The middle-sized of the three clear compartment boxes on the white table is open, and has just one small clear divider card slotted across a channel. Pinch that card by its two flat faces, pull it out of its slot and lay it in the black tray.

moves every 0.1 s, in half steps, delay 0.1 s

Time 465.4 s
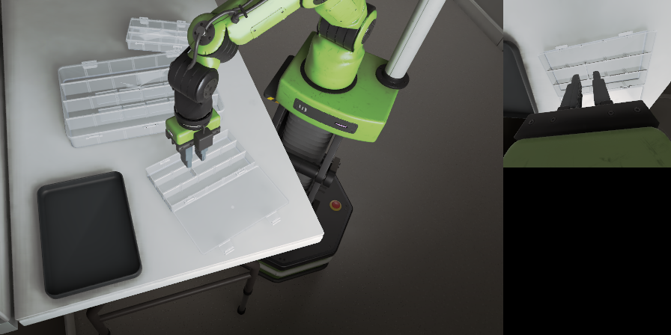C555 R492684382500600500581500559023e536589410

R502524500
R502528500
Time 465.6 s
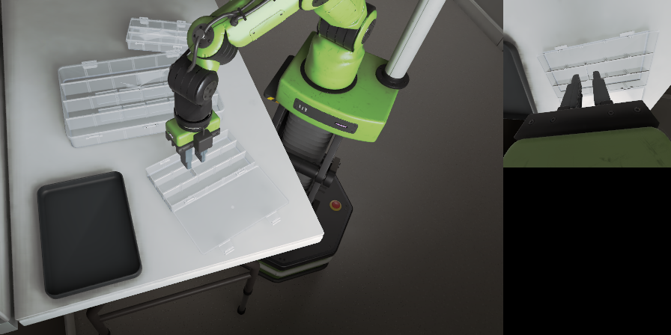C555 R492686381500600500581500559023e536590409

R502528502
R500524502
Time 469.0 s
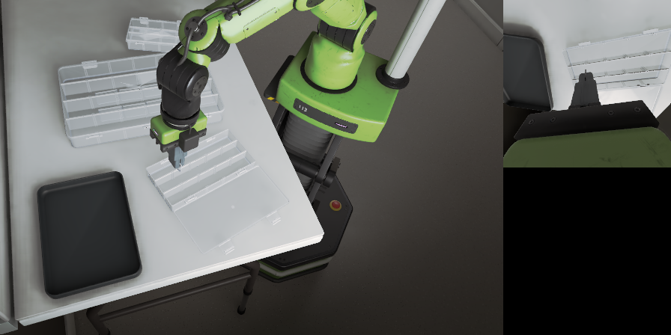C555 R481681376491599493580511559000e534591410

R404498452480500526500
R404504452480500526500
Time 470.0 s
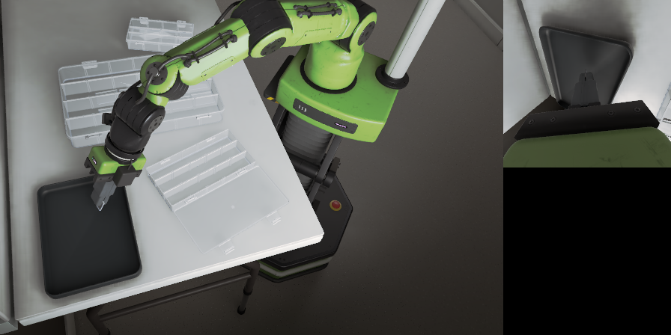C555 R446693358460587471570550551000e519613406

R500508500
R500502502
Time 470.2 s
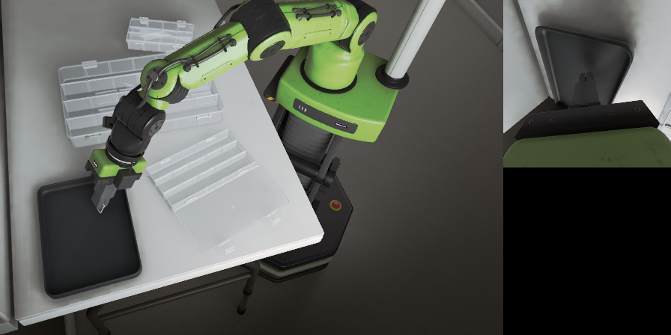C555 R446695358459587471570550551000e519615405

hold
hold
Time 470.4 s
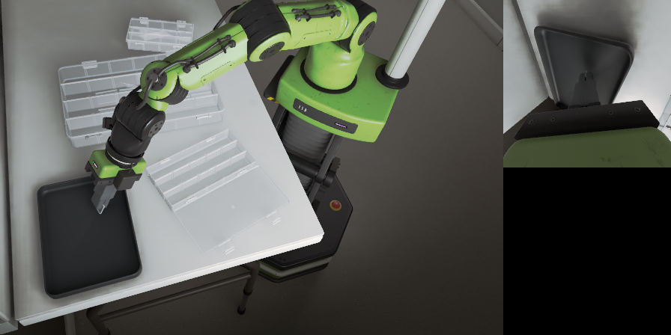C555 R445695358459587471570550551000e519615405

hold
R502498502500500500514
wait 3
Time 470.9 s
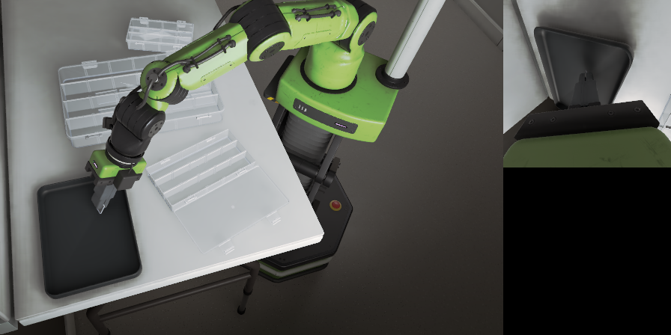C555 R445695358459587471570550551000e519615405

hold
hold
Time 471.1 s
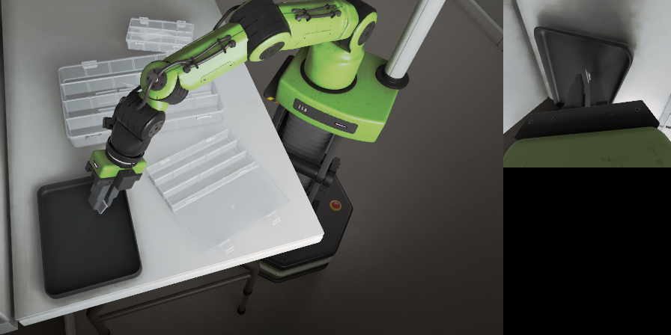C555 R445695358459587471570550551014e519615405

hold
hold
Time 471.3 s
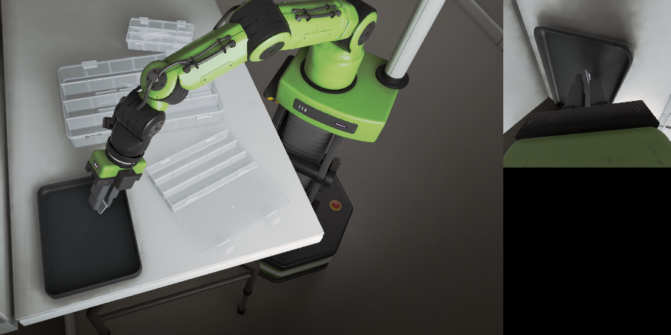C555 R445695358459587471570550551014e519615405

hold
hold
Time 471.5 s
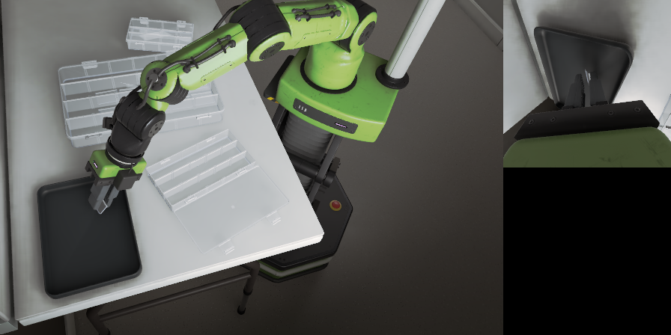C555 R445695358459587471570550551014e519615405

hold
R509488507500500500531
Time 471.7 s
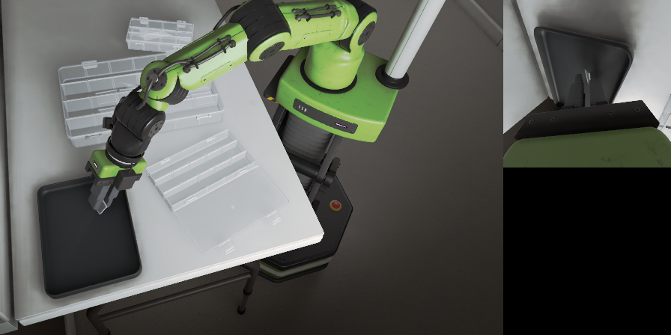C555 R445695358459587471570550551014e519615405

R517476513
R525462518
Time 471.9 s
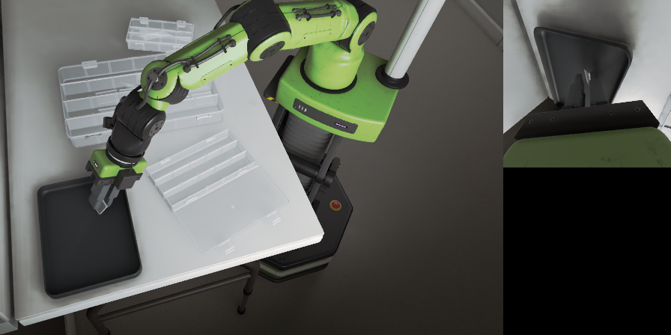C555 R446694358459587471570550551014e519614405

R530452521
R532438523
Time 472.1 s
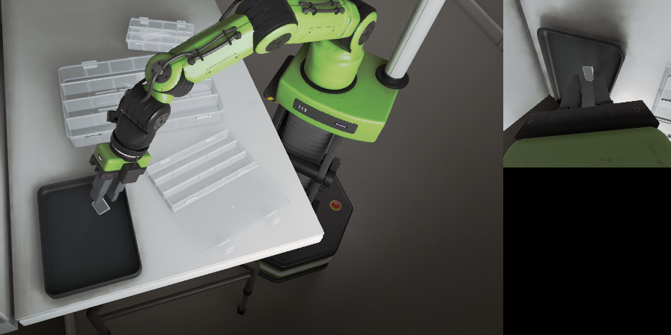C555 R448691360459587471570550551031e522609405

R530430525
R526434520
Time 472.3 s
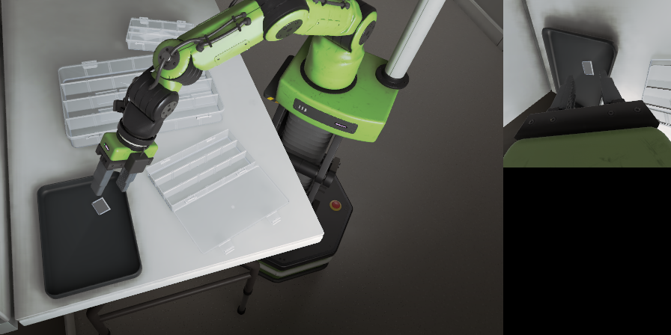C555 R452684363459586471570550551045e525602407

R521444516
R513460509
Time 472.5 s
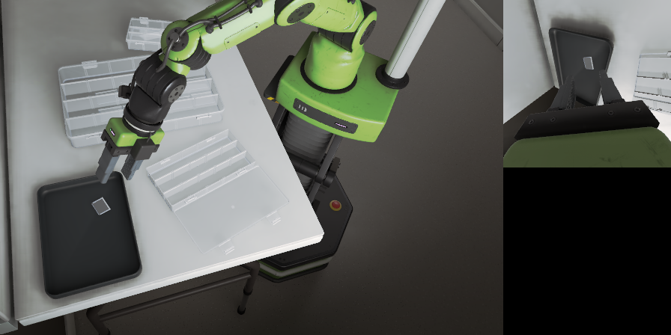C555 R455677365459586471570550551045e529596409

R508474505
R504486504
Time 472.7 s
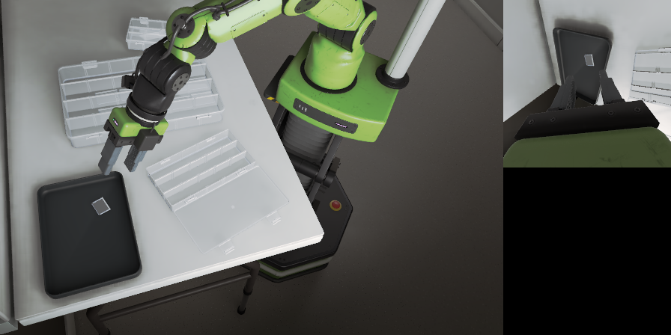C555 R456673366459587471570550551045e531593410

hold
hold
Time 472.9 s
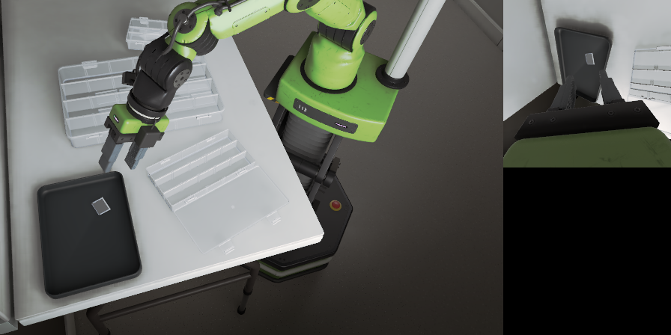C555 R457671366459587471570550551045e532592411

hold
hold
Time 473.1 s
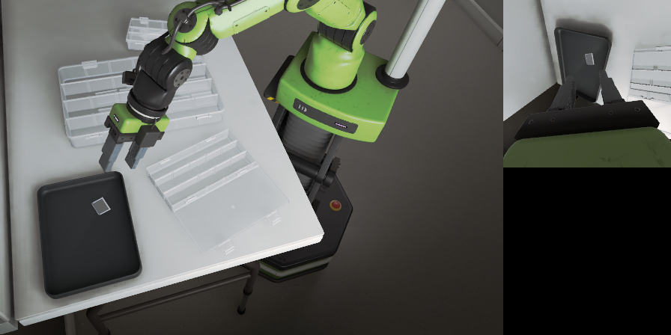C555 R457671366459587471570550551045e532592411

hold
hold
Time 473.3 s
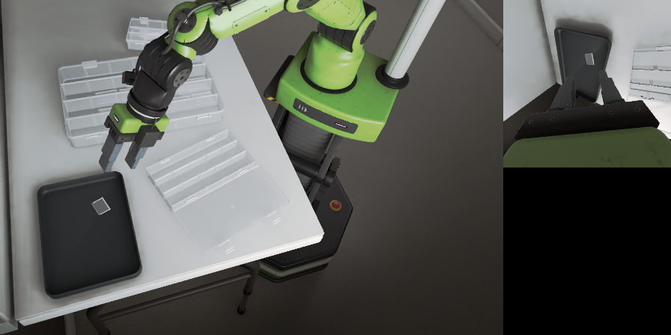C555 R457671366459587471570550551045e532592411

hold
hold
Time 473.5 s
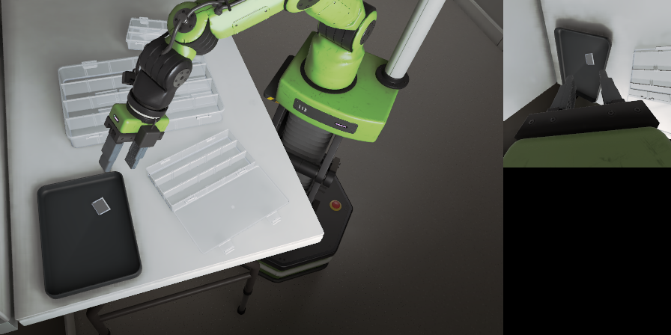C555 R457671366459587471570550551045e532592411

hold
